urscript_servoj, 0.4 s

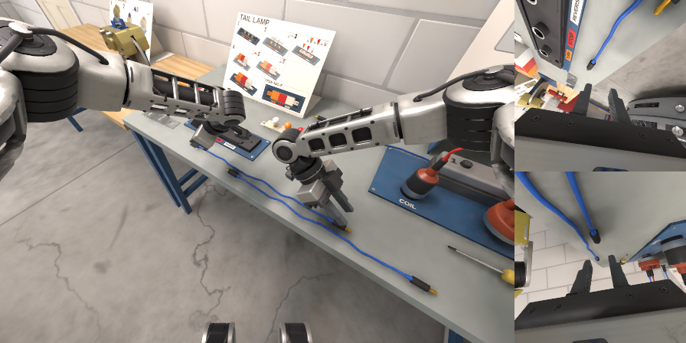R joints 86 16 -122 85 101 -108 13, 346 -204 863, -45 -65 -62, 82 -58 0, 30. L joints 94 10 -125 72 67 -81 -33, 577 175 892, 38 57 -73, -92 32 -22, 31. Torso joints 426. Base. Head 0 50. Camera 117 0 1295, 64 0 -77, 0 -100 0
servoj([1.4977, 0.2858, -2.1223, 1.4812, 1.7628, -1.8791, 0.2340]) # right
rq_move(185) # right
servoj([1.6391, 0.1691, -2.1826, 1.2621, 1.1642, -1.4218, -0.5835]) # left
rq_move(182) # left
set_torso([0.426])
set_base([0.000, 0.000, 0.0000])
set_head([-0.0008, 0.8790])

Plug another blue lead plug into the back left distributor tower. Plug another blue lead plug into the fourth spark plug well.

servoj([1.4953, 0.2864, -2.1207, 1.4806, 1.7605, -1.8787, 0.2343]) # right
servoj([1.5032, 0.1079, -2.1872, 0.9812, 1.0179, -1.3621, -0.9459]) # left
rq_move(181) # left
set_base([0.000, 0.000, 0.0004])
set_head([-0.0004, 0.8763])
